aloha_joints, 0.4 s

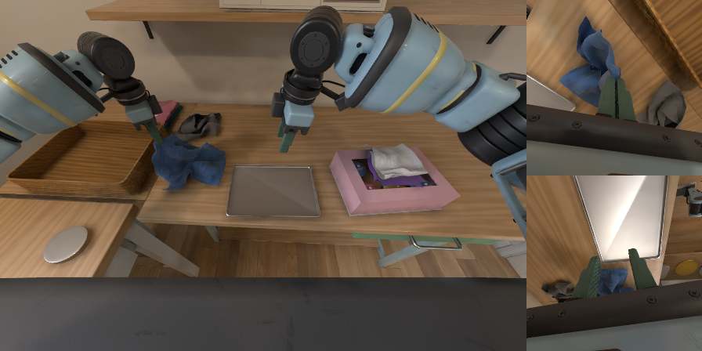R joints 115 24 -79 96 92 -92 -20, 503 -49 200, 9 15 -98, -99 -4 -9, 40. L joints 106 45 -72 84 84 -102 -22, 565 304 153, 0 -1 -100, 86 50 0, 2. Torso joints 443. Base. Head 0 52. Camera 168 0 488, 62 0 -79, 0 -100 0
[1.845, 0.780, -1.259, 1.463, 1.466, -1.780, -0.386, 0.02, 2.011, 0.411, -1.377, 1.672, 1.598, -1.608, -0.348, 0.37, 0.443, 0.000, 0.000, 0.000, 0.000, 0.908]

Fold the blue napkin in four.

[1.677, 0.714, -1.203, 1.353, 1.397, -1.792, -0.448, 0.00, 1.841, 0.401, -1.467, 1.605, 1.552, -1.503, -0.412, 0.37, 0.485, 0.000, 0.000, 0.000, -0.001, 0.908]
